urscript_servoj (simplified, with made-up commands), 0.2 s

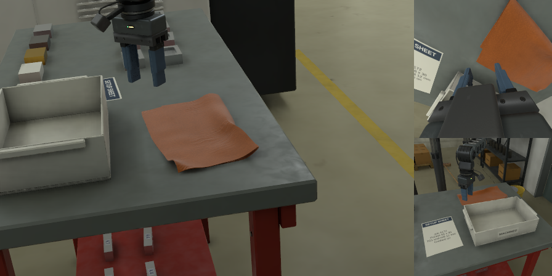R joints 48 87 86 31 -85 -90 99, 654 -667 938, -1 0 -100, -5 100 0, 53. Torso joints 307. Camera 1514 144 1345, -71 -56 -42, -59 81 -8
servoj([0.8299, 1.5178, 1.4926, 0.5489, -1.4849, -1.5681, 1.7195])
rq_move(112)
set_torso([0.307])

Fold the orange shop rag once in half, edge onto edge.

servoj([0.8632, 1.4718, 1.4921, 0.4792, -1.4559, -1.5207, 1.7637])
rq_move(113)
